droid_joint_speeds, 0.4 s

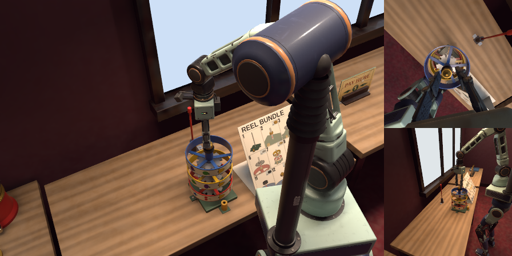R joints -36 13 7 116 -3 51 142, 331 279 294, 1 0 -100, 99 -12 1, 46. Torso joints 428. Base. Camera -551 375 1166, 73 -4 -68, -13 -99 -7

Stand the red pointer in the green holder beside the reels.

[0.09, 0.11, 0.05, -0.25, -0.10, 0.18, -0.58, 0.67, 0.000, 0.000, 0.000, 0.000]
